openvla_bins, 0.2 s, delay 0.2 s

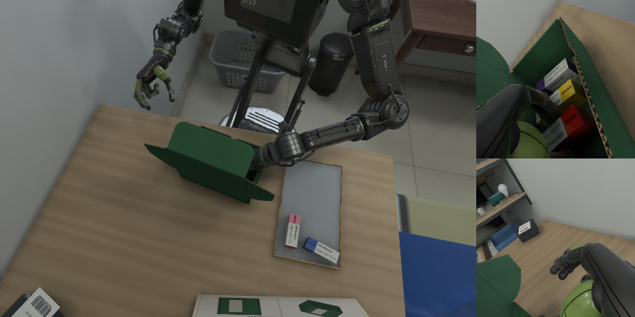R -232 -168 776, 33 94 5, -92 34 -19, 57, tips 15 11 124, 23 82 126, 6 83 125, -10 41 66, -22 39 60. L 1 46 839, -17 59 79, 97 26 2, 37, tips 15 -20 124, 23 -73 125, 7 -71 125, -10 -42 56, -22 -41 51. Base. Camera 798, 2 -46 -89

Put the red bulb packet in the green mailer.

127 129 128 128 128 128 150 128 128 128 128 128 128 128 128 128 128 128 128 128 128 128 129 116 104 128 128 128 127 128 132 128 128 126 128 128 126 128 128 129 132 129 130 131 128 128 128
